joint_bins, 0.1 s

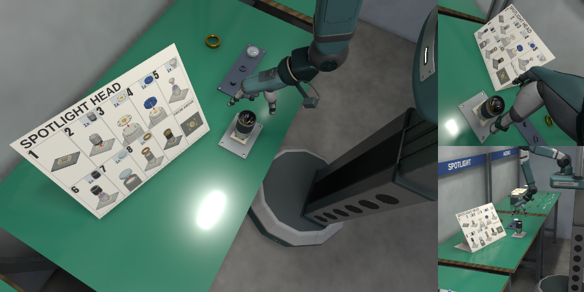R joints -21 63 135 -55 5, 392 144 177, -1 6 -100, 96 28 0, 71, tips 16 -12 123, 16 104 124, 6 44 74. Torso joints 908. Camera 345 534 757, 11 -39 -92, -89 -45 8

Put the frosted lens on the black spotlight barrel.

131 129 127 127 128 177 127 134 128 127 124 128 128 128 128 128
